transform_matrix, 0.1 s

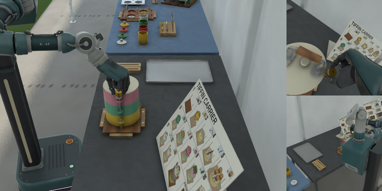R 384 -535 200, 0 0 -100, 91 -40 0, 11, tips 10 28 125, 20 63 126, 6 45 69, -10 42 61, -21 41 56. Base. Camera 250 -1507 867, 18 80 -58, 97 -23 -1
matrix: 0.404 0.915 -0.004 0.384 0.915 -0.404 0.003 -0.535 0.001 -0.004 -1.000 0.200; gripper: 0.011; thumb: 0.010 0.028 0.125; index: 0.020 0.063 0.126; middle: 0.006 0.045 0.069; ring: -0.010 0.042 0.061; little: -0.021 0.041 0.056
base: 0.000 0.000 0.000

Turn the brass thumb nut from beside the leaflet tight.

matrix: 0.405 0.914 -0.004 0.384 0.914 -0.405 0.003 -0.534 0.001 -0.004 -1.000 0.200; gripper: 0.000; thumb: 0.016 0.034 0.122; index: 0.016 0.058 0.123; little: -0.022 0.041 0.055
